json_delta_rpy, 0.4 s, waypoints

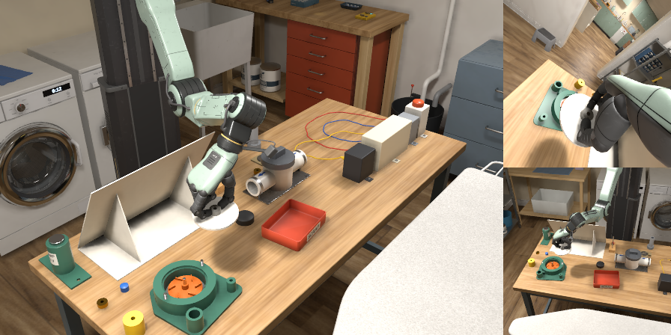R 667 -101 1070, -10 4 -99, 16 -99 -6, 10, tips 22 35 129, 24 75 130, 8 54 76, -13 51 67. Base. Camera 1579 -528 1819, -73 43 -53, 51 86 -1

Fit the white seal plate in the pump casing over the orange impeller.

{"arm": {"position": {"x": 6.9, "y": -91.2, "z": -122.8}, "rotation": {"roll": -4.8, "pitch": -5.3, "yaw": -15.2}, "grip": 0.00, "thumb": {"thumb_x": 1.3, "thumb_y": 13.7, "thumb_z": -5.7}, "index": {"index_x": 2.3, "index_y": -13.8, "index_z": -6.6}, "middle": {"middle_x": 0.0, "middle_y": 0.1, "middle_z": 0.0}, "ring": {"ring_x": 0.0, "ring_y": 0.0, "ring_z": -0.1}}, "base": {"forward": 0.1, "left": 0.0, "turn_left": 0.0}}
